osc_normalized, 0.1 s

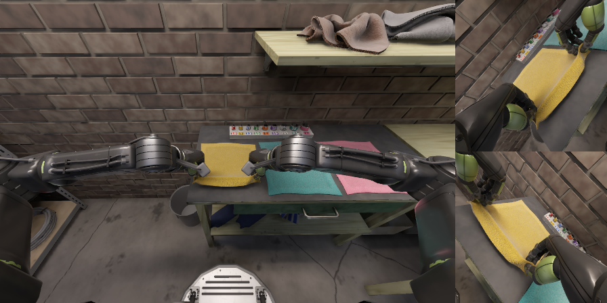R 412 -97 852, -2 0 -100, 94 33 -2, 2, tips 17 43 122, 20 60 126, 4 60 125, -13 54 122, -27 55 109. L 412 102 853, -1 1 -100, -94 35 1, 0, tips 16 -51 119, 20 -56 126, 3 -55 125, -12 -50 122, -28 -52 109. Base. Head 0 45. Camera 103 0 1278, 71 0 -71, 0 -100 0

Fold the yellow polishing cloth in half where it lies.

[0.000, 0.000, 0.000, 0.000, 0.000, 0.000, 1.00, 0.000, 0.000, 0.000, 0.000, 0.000, 0.000, 0.000, 0.000, 0.000, 0.000, 0.000, 0.000, 0.000, 0.000, 0.000, 0.000, 0.000, 0.000, 0.000, 0.000, 0.000, 1.00, 0.000, 0.000, 0.000, 0.000, 0.000, 0.000, 0.000, 0.000, 0.000, 0.000, 0.000, 0.000, 0.000, 0.000, 0.000, 0.000, 0.000, 0.000, 0.000, 0.000]
